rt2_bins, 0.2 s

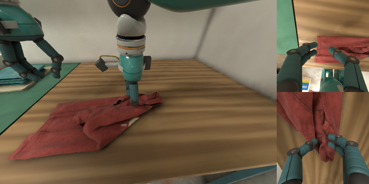R 412 96 55, 10 5 -99, 91 39 11, 26, tips 0 -22 146, 12 21 147, -12 21 147. L 363 341 132, -1 0 -100, 39 -92 0, 30, tips 0 24 145, 12 -23 147, -12 -23 146. Base. Head 14 37. Camera 192 21 252, 77 20 -61, 25 -97 0

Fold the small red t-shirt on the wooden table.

0 128 128 120 128 126 128 202 128 128 128 128 128 128 128 128 128 128 128 128 128 128 128 194 128 128 128 128 128 128 128 128 128 128 128 128 128 128
